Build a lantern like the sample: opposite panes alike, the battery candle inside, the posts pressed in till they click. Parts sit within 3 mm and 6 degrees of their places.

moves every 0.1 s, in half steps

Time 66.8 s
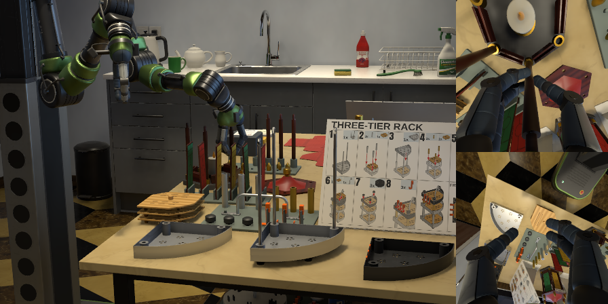C513 R430565723500600500478501598045t500469645i512531647m488531647e377567780 L500626820505600502584495553002t500509643i512490645m488491645e422562870

hold
hold
hold
hold
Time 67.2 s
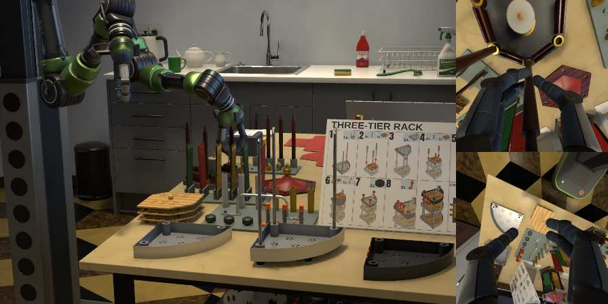C513 R430565723500600500478500598045t500469645i512531647m488531647e377567780 L500626820505600502584495553002t500509643i512489646m488491646e422562870

L498498502
L498494502
hold
hold
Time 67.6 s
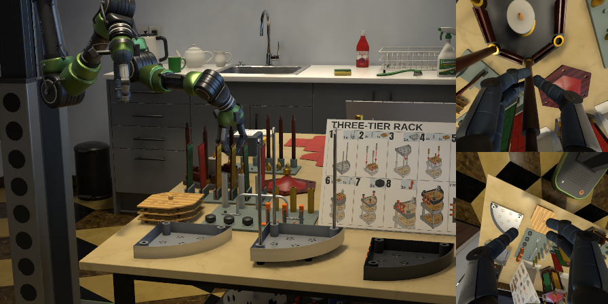C513 R430565723500600500478500598045t500469645i512531647m488531647e377567780 L500625820505600502584495553002t500509644i512489646m488491646e422562871

Li500509497m500508497
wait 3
L498494502t500495498i500505498m500504498
Lt500499500i500500499m500499500
Lt500501500i500498500m500498500
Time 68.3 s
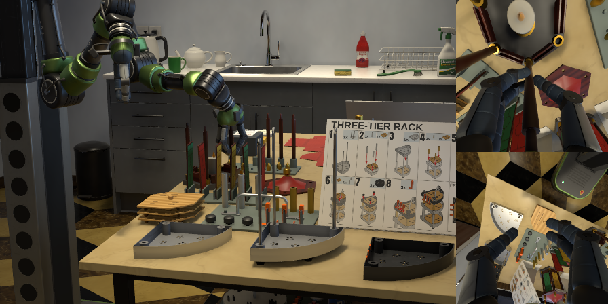C513 R430565723500600500478500598045t500469645i512531647m488531647e377567780 L500625820505600502584495553004t500510644i512488646m488490646e422562871

Lt500503500i500497500m500497500
Lt500504500i500497500m500497500
L498492502t500506500i500496500m500494500
L498456502t500505501i500496500m500494500
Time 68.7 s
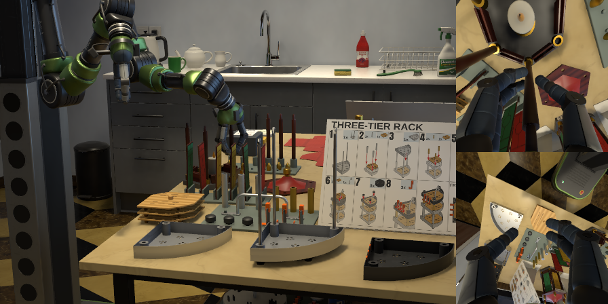C513 R430565723500600500478500598045t500469645i512531647m488531647e377567780 L500624820505600502584495553011t500514644i512485646m488486646e422562871

L498416502t500504501i500498500
L498382502m500498500
L501366504t500502501
L511366512
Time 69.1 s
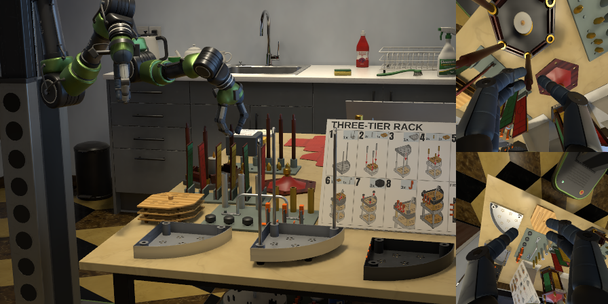C513 R430565723500600500478500598045t500469645i512531647m488531647e377567780 L501606820505600502584495553018t500518645i512483647m488482646e422562871

L524376527
L541414559
L556456590
L562490615
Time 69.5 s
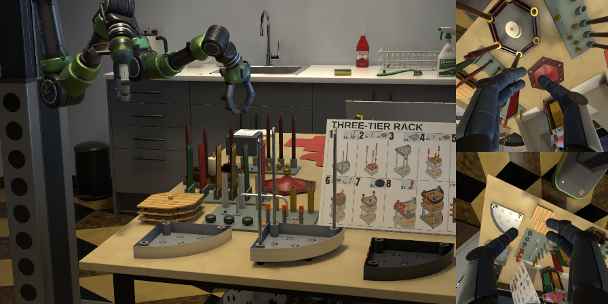C513 R430565723500600500478500598045t500469645i512531647m488531647e377567780 L508593830505600502584495553019t500518646i512483647m488482646e425561871

L561504628502500500500
L559512632
L559514630
L561518630
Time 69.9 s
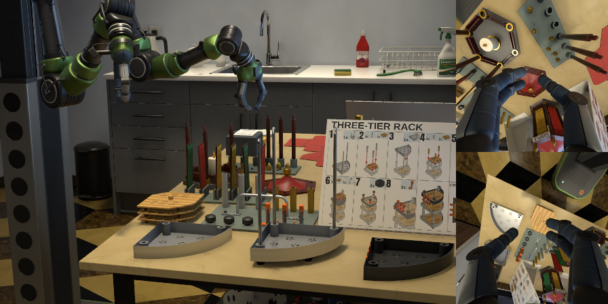C513 R430565723500600500478500598045t500469645i512531647m488531647e377567780 L517594848505600502584495553019t500518646i512483647m488482646e426562878

L561520628
L560522624
L558520618
L551518602
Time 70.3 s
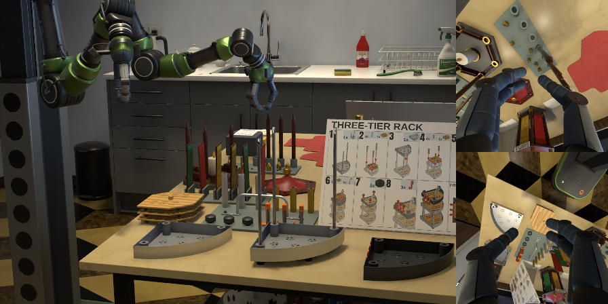C513 R430565723500600500478500598045t500469645i512531647m488531647e377567780 L528598871505600502584495553019t500518646i512483647m488482646e429562884

L540514579
L525508550
hold
hold
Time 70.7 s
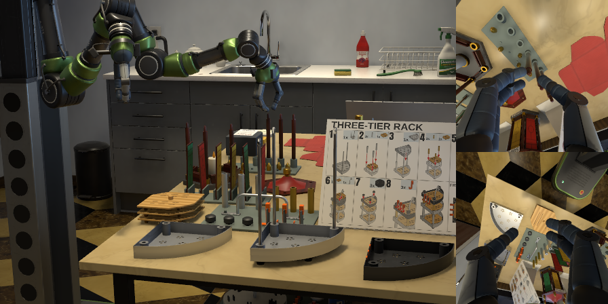C513 R430565723500600500478500598045t500469645i512531647m488531647e377567780 L532600879505600502584495553019t500518646i512483647m488482646e432562887

hold
hold
L501508504
L502522508
